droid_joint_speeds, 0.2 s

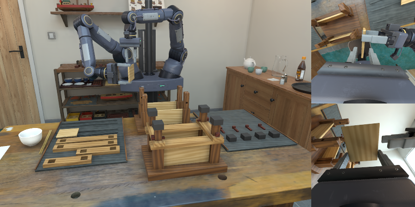R joints 46 36 16 113 64 73 118, 438 -185 300, 34 94 0, 0 0 100, 87. L joints -41 52 21 62 -27 86 43, 406 -169 372, 0 0 -100, -34 -94 0, 35. Torso joints 567. Base. Camera 1673 -254 562, -93 16 -34, 18 98 0

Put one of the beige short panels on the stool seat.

[0.00, 0.00, 0.00, 0.00, 0.00, 0.00, 0.00, 0.30, 0.03, 0.06, -0.03, 0.17, -0.02, -0.22, 0.05, 0.68, 0.000, 0.000, 0.000, 0.00]
